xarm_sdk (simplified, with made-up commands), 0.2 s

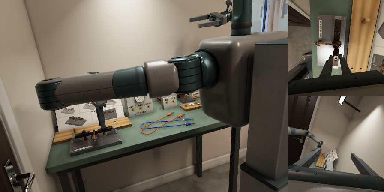R 550 -245 562, 34 94 -7, 91 -30 28, 128. L 558 424 84, 0 0 -100, 100 3 0, 27. Base. Camera -408 618 546, 85 -41 -32, -46 -88 -10
right.set_servo_cartesian([549.8, -245.3, 561.6, 104.4, -73.3, 146.6])
right.set_gripper_position(850)
left.set_servo_cartesian([557.8, 423.6, 83.7, -179.9, 0.0, 91.7])
left.set_gripper_position(177)
base.move(0.0, 0.0, 0.0)

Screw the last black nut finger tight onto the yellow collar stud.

right.set_servo_cartesian([549.8, -245.3, 561.9, 104.2, -73.2, 146.7])
left.set_servo_cartesian([557.3, 423.4, 83.9, -179.9, 0.0, 91.8])
left.set_gripper_position(0)
base.move(0.1, 0.0, 0.0)
